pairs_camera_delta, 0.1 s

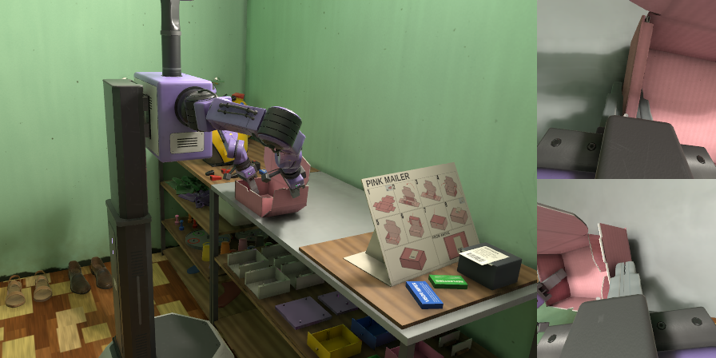R 94 51 1638, 15 60 79, 41 69 -60, 0. L -60 53 1937, 34 83 45, 48 25 -84, 13. Base. Camera 649, 4 -95 -30

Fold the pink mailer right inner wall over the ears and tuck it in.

R: position x=-19 y=-16 z=+33 grip=+15 | L: position x=+2 y=+2 z=-1 rotation rx=+1.2 ry=+0.4 rz=-0.3 grip=-7 | base forward=+0 left=+0 turn_left=+0.0
